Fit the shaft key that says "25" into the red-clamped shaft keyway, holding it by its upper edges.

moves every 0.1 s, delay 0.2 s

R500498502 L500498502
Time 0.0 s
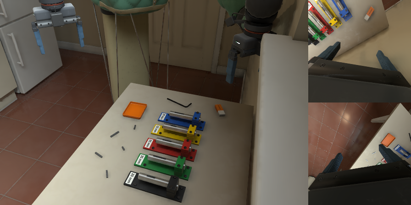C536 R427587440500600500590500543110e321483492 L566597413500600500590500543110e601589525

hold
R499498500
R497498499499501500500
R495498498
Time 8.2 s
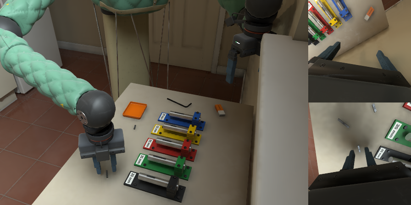C536 R466645367500600500598500520030e374578455 L566597413500600500590500543110e601589525

R500501501
R500502501
R500502502
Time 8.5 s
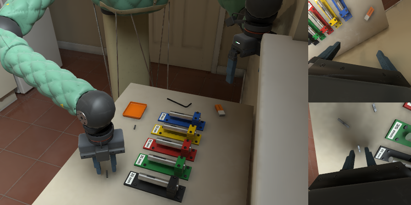C536 R466646367500600501598500520028e374578455 L566597413500600500590500543110e601589525

R500502502
R500502501
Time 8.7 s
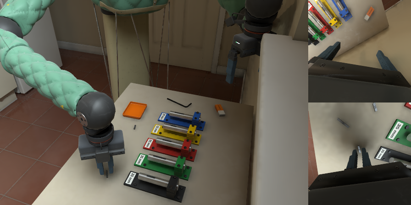C536 R465647367500600501598500520014e374578455 L566597413500600500590500543110e601589525

R500502501
R500502502
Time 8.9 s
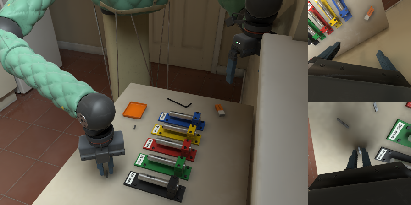C536 R465648367500600501598500520014e374578455 L566597413500600500590500543110e601589525

R500502502
R500502501
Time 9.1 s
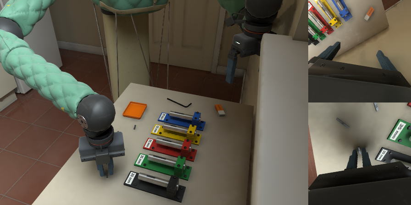C536 R465649367500600501598500520014e374579455 L566597413500600500590500543110e601589525

R500502501
R500502501
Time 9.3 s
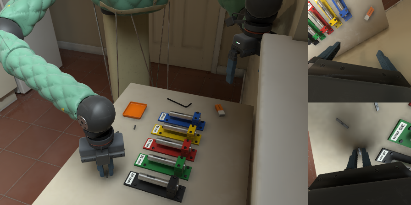C536 R465649367500600501598500520014e374579456 L566597413500600500590500543110e601589525

R501501502
R500498502
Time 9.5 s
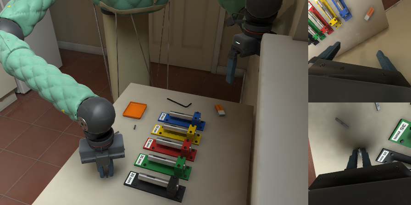C536 R465650367500600501598500520014e375580456 L566597413500600500590500543110e601589525

hold
R500498501
